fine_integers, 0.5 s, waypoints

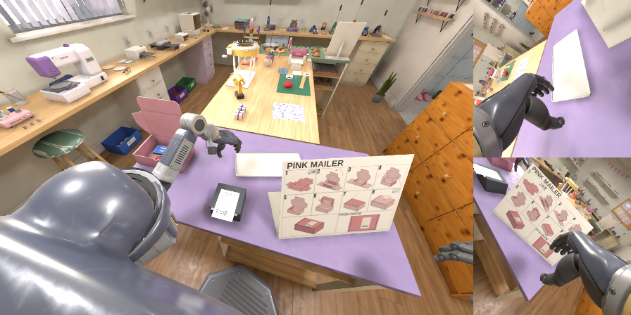R 378 -340 1012, 12 13 -98, 65 73 18, 60, tips 15 9 125, 21 84 126, 4 84 125, -13 85 121, -28 87 109. L 496 334 914, 11 9 -99, -82 57 -4, 65, tips 15 -7 124, 21 -87 125, 4 -87 125, -13 -87 122, -27 -89 109. Base. Head 32 48. Camera 99 42 1430, 56 36 -74, 53 -85 0
37751,-34041,101169,10909,28606,2515,6004,1496,896,12484,2111,8404,12576,426,8395,12538,-1260,8463,12136,-2784,8669,10922,49628,33384,91370,-13881,26595,393,6503,1542,-681,12418,2100,-8678,12547,430,-8690,12513,-1277,-8741,12199,-2734,-8948,10911,0,0,0,5612,8388

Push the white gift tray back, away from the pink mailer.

37752,-34039,101159,10912,28611,2518,6002,1501,877,12483,2107,8420,12577,430,8411,12541,-1256,8479,12137,-2773,8642,10924,52864,27913,90346,-9102,27630,674,6759,1542,-568,12418,2100,-8770,12547,430,-8786,12513,-1274,-8778,12199,-2791,-8958,10862,2,2,-1,5594,8392
